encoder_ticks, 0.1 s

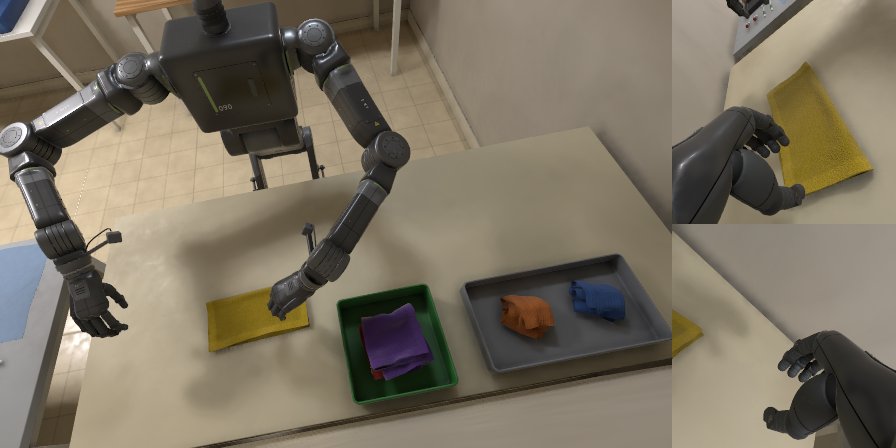R joints 68 70 -75 100 61 -41 28, 539 -354 153, 16 3 -99, 97 20 17, 47, tips 15 16 124, 21 78 125, 4 78 125, -13 78 121, -28 80 109. L joints 64 25 -65 69 91 -63 -47, 547 54 88, 0 -5 -100, -18 98 -5, 49, tips 15 -15 124, 21 -79 125, 4 -78 125, -12 -79 122, -28 -81 109. Torso joints 325. Base. Camera 824 210 910, -50 -2 -87, 14 99 -10
2827,2848,1191,3190,2747,1577,2364,47,15,16,124,21,78,125,4,78,125,-13,78,121,-28,80,109,2775,2329,1313,2834,3083,1326,1508,49,15,-15,124,21,-79,125,4,-78,125,-12,-79,122,-28,-81,109,325,0,0,2048

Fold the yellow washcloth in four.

2827,2848,1191,3190,2747,1577,2364,47,15,16,124,21,78,125,4,77,125,-13,78,122,-28,79,109,2757,2317,1309,2820,3084,1327,1466,49,15,-15,124,21,-79,125,4,-78,125,-12,-79,122,-28,-81,109,325,0,0,2048
